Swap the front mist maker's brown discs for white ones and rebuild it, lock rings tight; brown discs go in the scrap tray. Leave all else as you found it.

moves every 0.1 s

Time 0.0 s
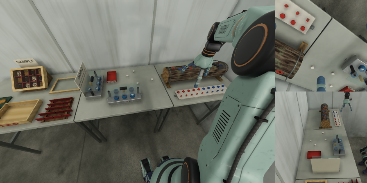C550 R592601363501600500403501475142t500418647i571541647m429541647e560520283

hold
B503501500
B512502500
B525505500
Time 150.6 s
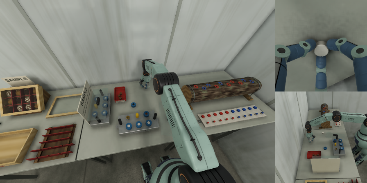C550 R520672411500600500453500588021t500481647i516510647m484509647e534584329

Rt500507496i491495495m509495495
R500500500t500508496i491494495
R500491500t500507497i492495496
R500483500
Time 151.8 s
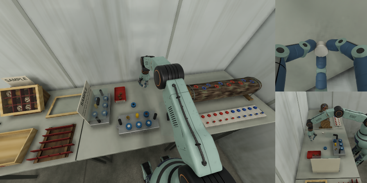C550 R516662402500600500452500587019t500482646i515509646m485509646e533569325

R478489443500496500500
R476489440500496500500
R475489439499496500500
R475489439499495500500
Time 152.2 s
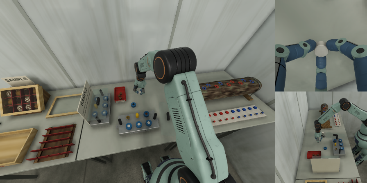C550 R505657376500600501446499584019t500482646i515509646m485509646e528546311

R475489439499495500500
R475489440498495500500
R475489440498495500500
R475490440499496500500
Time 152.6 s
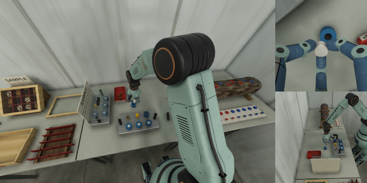C550 R494652350500600501440499580019t500482646i515509646m485509646e525532295

R475490440499496500500
R477493444499496500500
R479498450499497500500
R486505466
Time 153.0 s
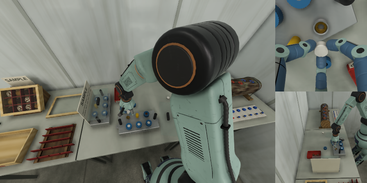C550 R484650327500600501436499577019t500482646i515509646m485509646e523524283

R493511483
R497509494
R499504499
R500501500499499500500
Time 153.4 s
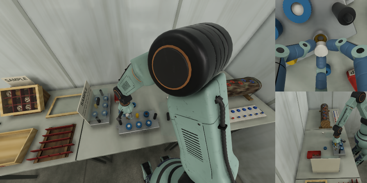C550 R483653324500600500436500576019t500482646i515509646m485509646e521524282

hold
hold
R501507501
R501513501
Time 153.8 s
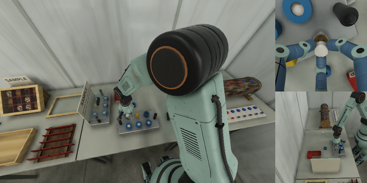C550 R483655324500600500435500576019t500482646i515509646m485509646e521525283

R500513500
R500510500
R500507500
R501506500
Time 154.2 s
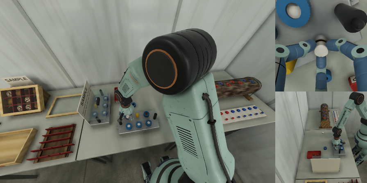C550 R483659324500600500435500576019t500482646i515509646m485509646e519527286

R500504500
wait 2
Rt500505498i494496497m506497497
Rt500502499i498499499m502499499
Rt500499500i501501500m499501500
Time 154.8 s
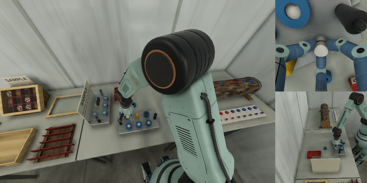C550 R483660324500600500435500576020t500482646i516509646m485509646e518528286

Rt500497500i503502500m497502500
Rt500495500i504502500m496502500
Rt500496500
hold
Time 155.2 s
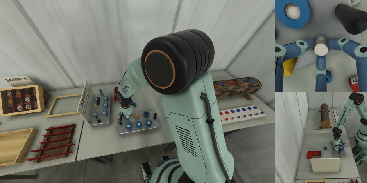C550 R483660324500600500435500576029t500477646i520511646m481511646e518528286

Rt500499500m498501500
R500499500t500499500i501501500
R500491500
R501483503t500493500i506503500m494503500
R504483515500499500500t500490500i509505500m491505500
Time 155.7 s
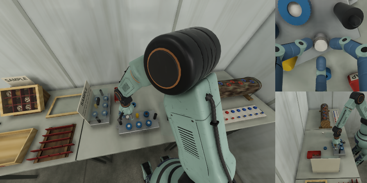C550 R483657324500600500435500576031t500476646i520512646m480512646e520526284

R508489529500498500500
R511495543500496500500
R513499551500494500500
R514505552500494500500
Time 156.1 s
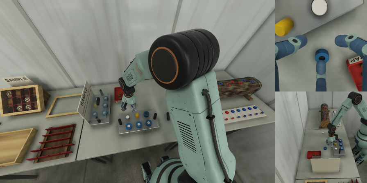C550 R488653342500600499431500572051t500466646i529517646m471517646e522529291

R513511548501494500500
R509517534501496500500
R504519518501498500500
R501512506501499500500
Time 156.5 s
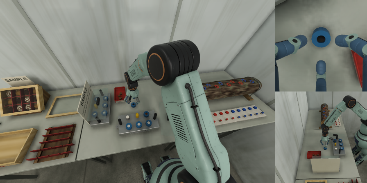C550 R492659356500600499427501568051t500466646i529517646m471517646e522538301

R500504501
hold
hold
R500512500t500502500i497498500m503499500
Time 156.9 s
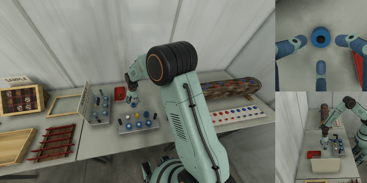C550 R492661358500600500426500567051t500466646i529517646m471517646e522538301

R501524500t500508498i490494497m510494497
R501525501t500504499i495497499m505497499
R500519500t500499501i502501501m498501501
R500510500i505503502m495503502
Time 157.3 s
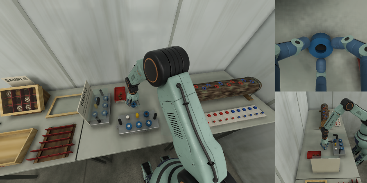C550 R492670358500600500426500567040t500471645i524514645m476514645e520543305

R500504500i505503502m495503502
R500501500m498501500
Ri501500500
Rt500506500i495497500m505497500
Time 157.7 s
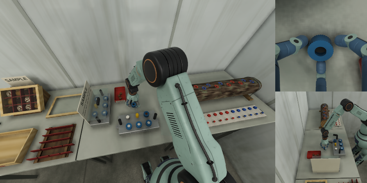C550 R492671358500600500426500567049t500468647i528516647m472516646e520544306

Rm504498500
Rt500506500
Rt500502499i498499499
Rt500508497i490494496m510494496
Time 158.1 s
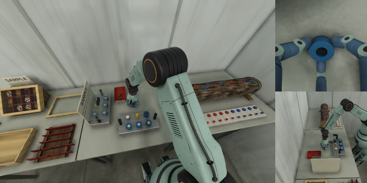C550 R492671358500600500426500567040t500473647i524514647m475515647e520544306

Rt500515494i482489491m519489492
R500499500t500515494i481489491m520489491
R500491500t500515494i481490491m519489491
R500483500t500514494i482491492m517489492
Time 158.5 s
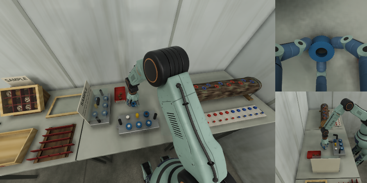C550 R492669358500600500426500567036t500475646i523513646m477514646e520543305

R500479500i483491493m516490493
R500481499t500513495i484491493
R500488500
hold
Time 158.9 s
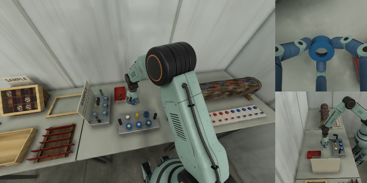C550 R492662357500600500426500567036t500475646i523513646m477514646e521539302

Rt500512495i485492493m515491493
hold
R499499498i485492494
R497494488500499500500
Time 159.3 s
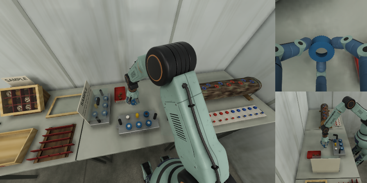C550 R492662357500600500426500567036t500475646i523513646m477514646e521539302

R493487476500497500500
R490480462500496500500
R488476452500495500500
R487475450500494500500i484491493m516490493
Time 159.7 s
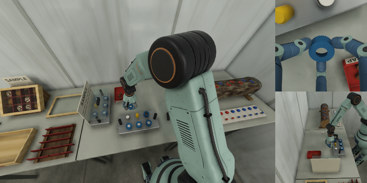C550 R487653339500600501422499562036t500475646i523513646m477514646e522529291

R487475452499494500500t500514495i483490492m517489492
R490480462499495499500
R493487474t500513495i483491492
R496494487499499500500
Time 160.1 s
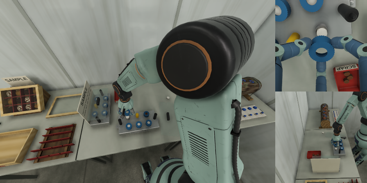C550 R483645325500600501418500557036t500475646i523513646m477514646e524521279

R499498496t500512495i484492493m516490493
hold
hold
R500511500i485492494m515490493
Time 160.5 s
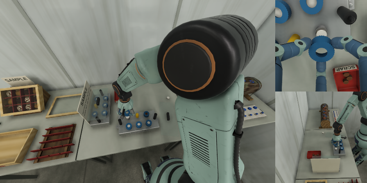C550 R483645324500600500418500557036t500475646i522513646m477514646e525521278

R500522500
R500525500i486492494
R500523500
R501519499t500507497i491495496m510494496
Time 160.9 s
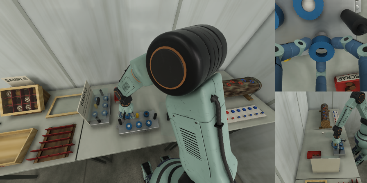C550 R483656324500600500418500557036t500475646i523513646m477513646e521525283

R501514500
R500508500
R500503500500504500500t500508497i490495496m510493496
R500502501500525500500t500509497i489494496m511493495
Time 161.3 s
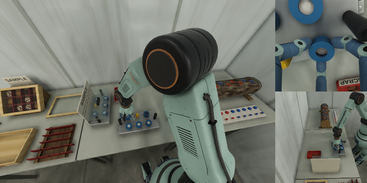C550 R483659324500600500422500563037t500475646i523513646m477514646e519527285

R499502501500547500500t500511496i486493495m513491494
R500501501500557500500t500513495i483492493m515490493
R500501501500557500500t500510496i487494495m512492495
R500501501500550499500t500503499i495498499m504497499
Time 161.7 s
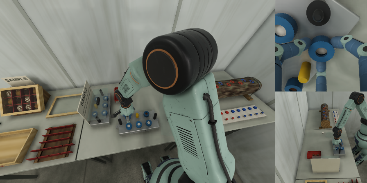C550 R483659324500600500483500598036t500475646i523512646m477513646e519527286

R500501501501537499500t500499500i501501500m499501500
R500498501505511500500t500497500i503502500m497502500
R500495500510489500500t500497500i503503500m497502500
R501494501512487499500
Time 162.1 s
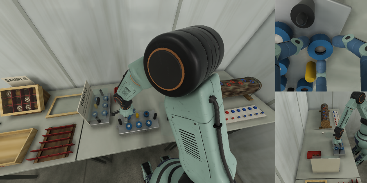C550 R483658324500600510502490599044t500470647i526514646m475515646e519525283

R499494504510495499500i501501500
R490495508506499500500
R482497512t500503499
R484498519t500506498
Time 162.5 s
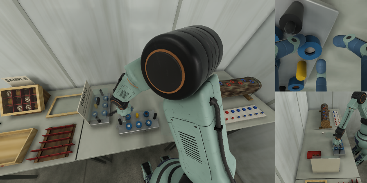C550 R479656327500599517499483599049t500464648i527514646m474515646e518525282

R492498525t500509498
R504499525t500511497
R515500522
R523500512
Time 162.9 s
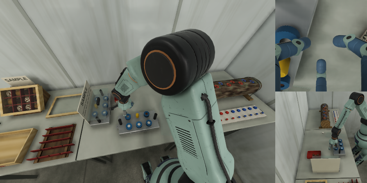C550 R481656338500599517500483599042t500473645i527514646m474515646e518527285

R524500502t500499500
R521500491t500496501i501501500m499500500
R515500484t500495502
R507501479t500495502m499500501
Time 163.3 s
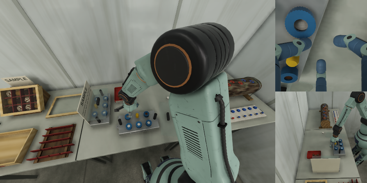C550 R489656333500598517500483598042t500475644i528515646m473515646e522524283

R498501476t500492503
R486501481t500490503
R477502488t500488503
R472503499t500491502
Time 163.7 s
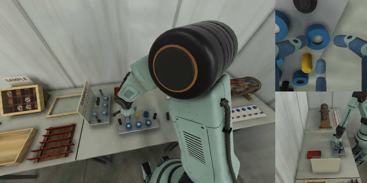C550 R483655327500599517499483599048t500466646i528515646m473516647e521523281

R475504509
R483504518
R491501523t500504500
R502500523t500508500
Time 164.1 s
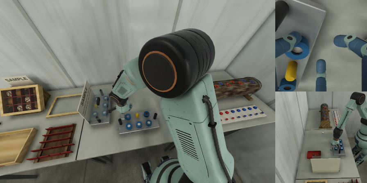C550 R477656334500599517500483599055t500457648i528515646m473516647e517527284

R513500522t500512499
R524501514t500513498
R531501503t500507498
R524500490t500502499
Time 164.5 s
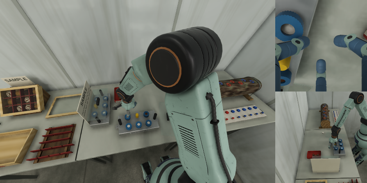C550 R486656337500599517500483599045t500471646i528515646m473516647e520526286

R515500483t500499500
R506501479t500496501
R497501477t500493502
R486500480t500491502
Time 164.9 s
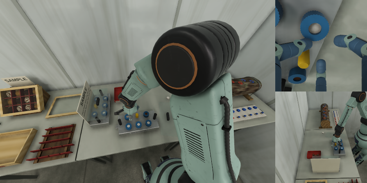C550 R488656328500599517499483599043t500474645i528515646m473516647e522523282

R477500486t500489503
R481502495t500493502
hold
hold
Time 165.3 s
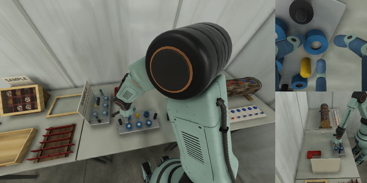C550 R483656326500599517499483599051t500463648i528515646m473516647e520524280

Rt500502499
R498500501t500504499
R490500505t500505499
R483500509t500506499
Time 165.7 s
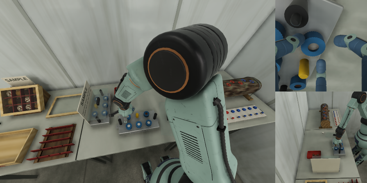C550 R480656327500599517500483599051t500462648i528515646m473516647e519524281

R484500517t500507498
R491500523t500509498
R503500524t500511498
R514500522t500511498
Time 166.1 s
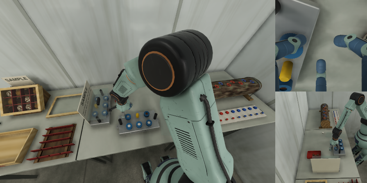C550 R478656336500599517501483599047t500469647i528515646m473516647e518527285

R524500512t500508498
R526499503
R521500492t500497501
R516501484t500496501
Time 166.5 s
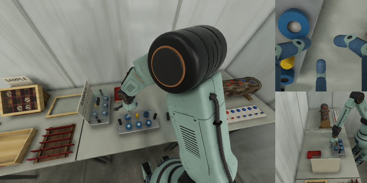C550 R487656336500599517500483599044t500473645i528515646m473516647e521526285

R507501479t500495502
R497500476500499500500t500493502
R485499478497490500500t500491503
R477499482494480500500t500489503
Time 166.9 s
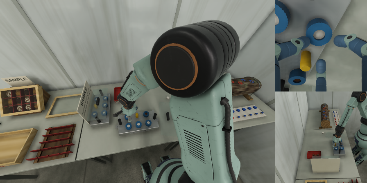C550 R485656327499599514489485598047t500469647i528515646m473516647e522523281

R483506490491470498500t500492502
R494511496489462497500t500497500
R500509499491458497500t500502499
R500505500495459498500t500508499i496499501m505497500
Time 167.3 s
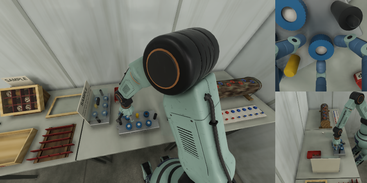C550 R483659324499600502444498583050t500464647i528515646m473516647e519527285

R499502500498464499500
R500500500500478500500t500506500m504498500
R500500500500511500500t500503499i497498499m503498499
R500500500500542500500t500506498i492495497m509495497
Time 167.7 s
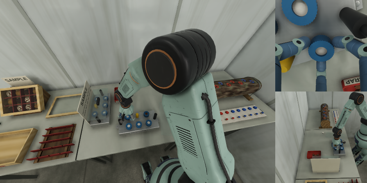C550 R483660324500600500432500573039t500472647i524514647m477514647e519527286

R500500500500556499500t500510496i487492494m513492494
R500500500500558499500t500511496i486493494m515490493
R500500500500559500500t500512495i485493493m515489492
R500500500500557500500t500509497i489495496m512492495
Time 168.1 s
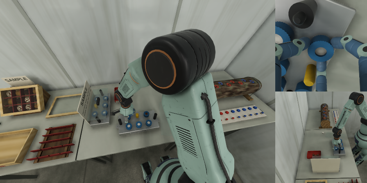C550 R483660324500600500513500599036t500473646i523513646m478513646e519527286

R500500500500548500500t500503499i496498499m504497499
R500500500500533500500t500499500i501501500m499501500
R500500500500496500500t500496500i503502500m497502500
R500500500500460500500t500496500i504502500m497502500
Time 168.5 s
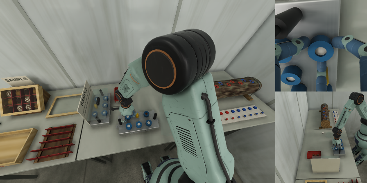C550 R483660324500600500532500595041t500470646i525514646m476515647e519527286

R500500500500444500500i503501500
R500500500500442500500t500499500m497501500
R500500500500442501500i501501500
R500500500500443501500t500504500i496498500m503497500
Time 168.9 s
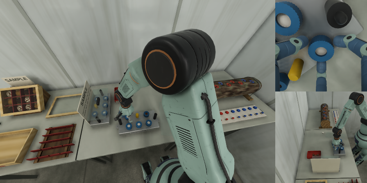C550 R483660324500600500448500585046t500469646i527515646m473516647e519527286

R500500500500452500500
R500500500500467500500t500504500
R500500500500504500500t500501500m502498499
R500500500500540500500t500506498i492495497m509495496
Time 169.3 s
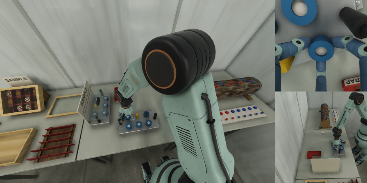C550 R483660324500600500432500573039t500472646i525514647m477514647e519527286

R500500500500555500500t500512495i484491493m516491492
R500500500500559499500t500513495i483492492
R500500500500559499500t500514495i482491492m517490492
R500500500500557500500t500510496i487493494m512492494
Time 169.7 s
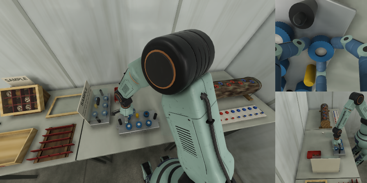C550 R483660324500600500513500599036t500473646i523513646m478513646e518528286

R500499500500549500500t500503499i496498499m504497499
R500499500500532500500t500499500i501501500m499501500
R500500500500496500500t500497500i503502500m497502500
R500500500500460500500t500497500
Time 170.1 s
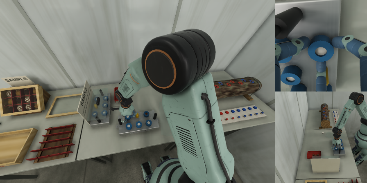C550 R483660324500600500531500595041t500471646i525514646m476514646e519527286

R500500500500445500500
R500500500500442501500t500499500i502500500m498501500
R500500500500442501500i502501500
R500500500500443500500t500504501i497499501m502498501
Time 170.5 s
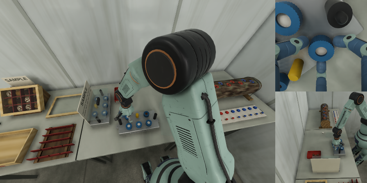C550 R483660324500600500457500590045t500469646i527514646m474515646e519527286

R500500500500452500500
R500500500500467500500
R500500500500503500500t500502499i497499499m503498499
R500500500500538500500t500507497i491494496m509495496
